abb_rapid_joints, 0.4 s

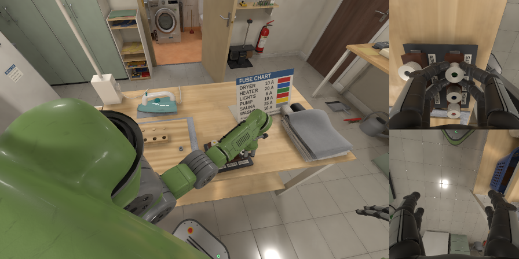R joints 29 -7 83 40 112 158 28, 469 -414 204, 0 1 -100, 58 81 1, 126, tips 18 -74 147, 18 74 147, -18 74 147, -18 -74 147. L joints -14 6 54 39 137 123 -159, 558 78 65, 0 0 -100, -65 -76 0, 17, tips 19 17 146, 18 -16 146, -18 -15 146, -18 15 146. Torso joints 824. Base. Head 37 53. Camera 94 43 777, 48 37 -80, 60 -80 0
T_ROB_R: MoveAbsJ [29.4,-6.7,83.3,39.9,111.7,158.0,27.8], vmax, fine, tool0;
T_ROB_R: g_MoveTo 126.1;
T_ROB_R: Set_thumb [18.4,-73.9,146.7];
T_ROB_R: Set_index [18.4,73.7,146.7];
T_ROB_R: Set_middle [-18.4,73.7,146.7];
T_ROB_R: Set_ring [-18.4,-73.7,146.7];
T_ROB_L: MoveAbsJ [-14.1,6.2,54.3,38.6,137.4,122.7,-158.9], vmax, fine, tool0;
T_ROB_L: g_MoveTo 17.0;
T_ROB_L: Set_thumb [18.9,17.0,146.3];
T_ROB_L: Set_index [18.4,-15.9,145.8];
T_ROB_L: Set_middle [-18.4,-14.6,145.7];
T_ROB_L: Set_ring [-18.4,15.4,145.6];
Set_torso [824.2];
Set_base [0.0,0.0,0.0];
Set_head [37.1,52.7];

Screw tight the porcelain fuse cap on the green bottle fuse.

T_ROB_R: MoveAbsJ [29.4,-6.6,83.3,39.8,111.8,158.0,27.8], vmax, fine, tool0;
T_ROB_R: Set_ring [-18.4,-73.6,146.7];
T_ROB_L: MoveAbsJ [-14.2,6.5,53.7,39.2,136.9,123.3,-153.7], vmax, fine, tool0;
T_ROB_L: g_MoveTo 34.5;
T_ROB_L: Set_thumb [18.3,25.4,146.3];
T_ROB_L: Set_index [18.4,-25.8,146.9];
T_ROB_L: Set_middle [-18.4,-24.7,146.4];
T_ROB_L: Set_ring [-18.4,25.4,146.3];
Set_base [-0.1,0.0,0.0];
